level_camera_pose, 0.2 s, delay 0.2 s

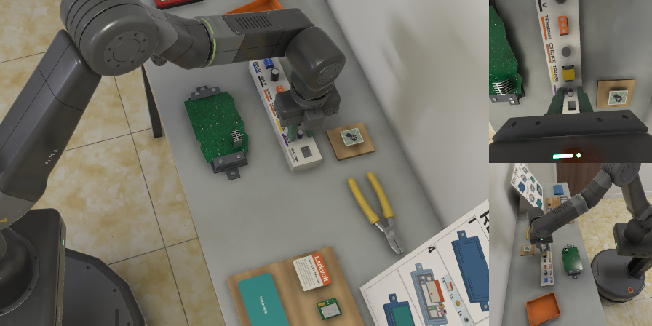R 138 1050 670, -2 100 0, 95 1 31, 25. Camera 1091, 2 87 50, 100 -3 0
R534763418498600500595501531025

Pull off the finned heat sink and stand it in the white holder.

R533757417500600500595500531025
